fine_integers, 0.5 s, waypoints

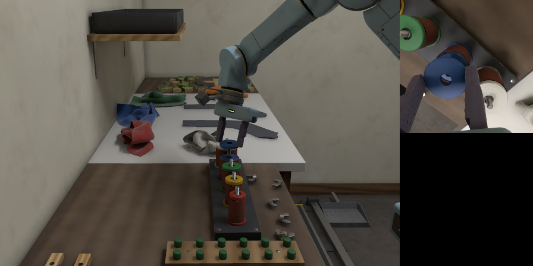R 571 -236 118, 21 27 -94, 79 -61 0, 48. Base. Camera 635 700 444, -1 -95 -32, -100 1 0
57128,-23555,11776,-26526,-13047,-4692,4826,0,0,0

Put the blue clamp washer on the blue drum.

57256,-23383,9392,-26522,-13043,-4691,3854,7,-15,0
